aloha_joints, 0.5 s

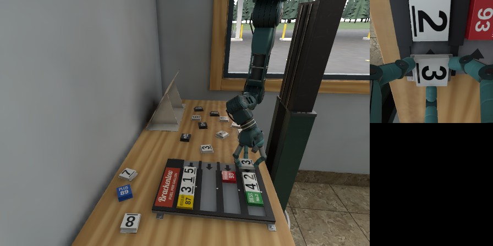R joints -65 -2 107 41 -97 103, 135 296 47, -1 2 -100, 86 -51 -1, 50, tips 0 -35 152, 31 18 152, -26 15 152. Torso joints 812. Base. Camera 301 976 573, 12 -88 -47, -99 -13 -1
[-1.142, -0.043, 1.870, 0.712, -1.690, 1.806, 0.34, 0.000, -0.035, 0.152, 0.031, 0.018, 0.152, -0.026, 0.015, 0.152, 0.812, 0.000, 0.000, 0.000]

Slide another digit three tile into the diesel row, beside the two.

[-1.149, -0.042, 1.814, 0.705, -1.651, 1.781, 0.24, 0.000, -0.022, 0.148, 0.016, 0.005, 0.146, -0.018, 0.012, 0.149, 0.812, 0.000, 0.000, 0.000]
